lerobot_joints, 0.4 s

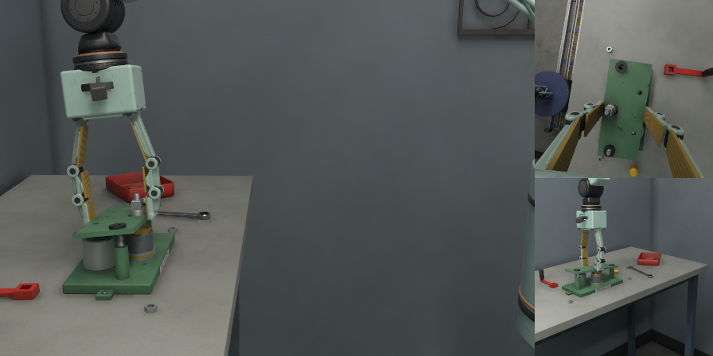R joints 53 49 84 8 53 -94, 581 -669 103, 3 14 -99, 58 -81 -10, 95. Torso joints 149. Base. Camera 1316 198 440, -78 -58 -25, -60 80 0
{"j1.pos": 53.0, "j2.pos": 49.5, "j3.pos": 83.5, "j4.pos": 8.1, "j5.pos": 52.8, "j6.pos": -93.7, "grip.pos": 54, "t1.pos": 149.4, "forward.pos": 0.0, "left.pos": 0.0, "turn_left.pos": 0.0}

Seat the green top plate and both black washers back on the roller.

{"j1.pos": 52.8, "j2.pos": 47.2, "j3.pos": 87.7, "j4.pos": 8.3, "j5.pos": 46.9, "j6.pos": -94.3, "grip.pos": 47, "t1.pos": 149.5, "forward.pos": 0.1, "left.pos": 0.0, "turn_left.pos": 0.0}
